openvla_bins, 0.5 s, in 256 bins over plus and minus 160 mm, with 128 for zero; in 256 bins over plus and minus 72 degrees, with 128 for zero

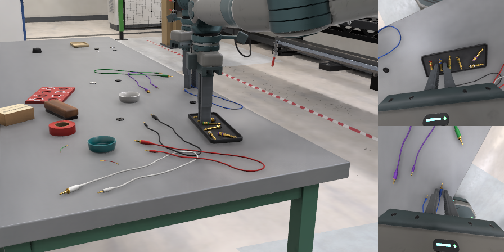R 7 -131 1583, -1 95 31, 78 -19 60, 18. L 38 -21 1240, -1 95 32, 21 31 -93, 14. Base. Camera 387, 1 -95 -32

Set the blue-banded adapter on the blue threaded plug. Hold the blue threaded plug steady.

128 126 127 128 128 128 0 127 126 128 128 128 128 0 128 128 128
